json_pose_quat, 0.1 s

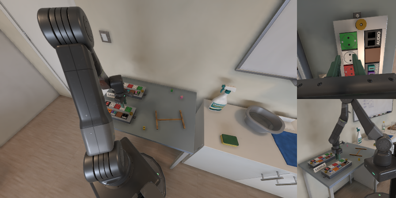R 380 -264 75, -2 0 -100, -47 88 1, 27. Base. Head -43 50. Camera -113 -54 737, 47 -44 -76, -69 -73 0
{"arm": {"position": [0.380, -0.264, 0.075], "rotation": [0.012, 0.243, -0.970, -0.003], "gripper": 0.027}, "base": [0.000, 0.000, 0.000], "head": [-0.757, 0.869]}

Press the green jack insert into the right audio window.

{"arm": {"position": [0.366, -0.314, 0.075], "rotation": [0.010, 0.239, -0.971, 0.000]}}
